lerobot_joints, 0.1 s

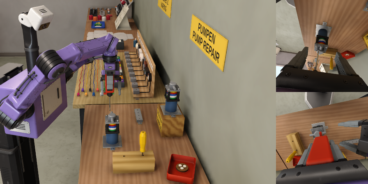R joints 143 -5 71 75 1 -107 83, 387 110 321, 0 0 -100, -33 94 0, 46. L joints 137 89 66 137 -35 -87 4, 366 197 232, 19 -53 -83, 94 33 0, 80. Torso joints 728. Base. Camera 810 -1220 938, -19 89 -43, 97 22 4
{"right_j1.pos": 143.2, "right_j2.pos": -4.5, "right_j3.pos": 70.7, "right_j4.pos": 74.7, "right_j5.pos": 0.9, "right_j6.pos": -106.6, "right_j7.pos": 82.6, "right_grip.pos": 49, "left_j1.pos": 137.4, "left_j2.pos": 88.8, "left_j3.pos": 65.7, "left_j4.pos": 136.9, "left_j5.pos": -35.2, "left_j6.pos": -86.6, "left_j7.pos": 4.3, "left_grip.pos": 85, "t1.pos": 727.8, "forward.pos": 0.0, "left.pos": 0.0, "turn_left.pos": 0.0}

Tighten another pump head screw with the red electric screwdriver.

{"right_j1.pos": 144.2, "right_j2.pos": -2.8, "right_j3.pos": 70.7, "right_j4.pos": 80.1, "right_j5.pos": -0.4, "right_j6.pos": -103.0, "right_j7.pos": 82.8, "right_grip.pos": 38, "left_j1.pos": 137.3, "left_j2.pos": 88.9, "left_j3.pos": 65.5, "left_j4.pos": 136.8, "left_j5.pos": -35.3, "left_j6.pos": -86.5, "left_j7.pos": 4.1, "left_grip.pos": 85, "t1.pos": 727.8, "forward.pos": 0.0, "left.pos": 0.0, "turn_left.pos": 0.0}
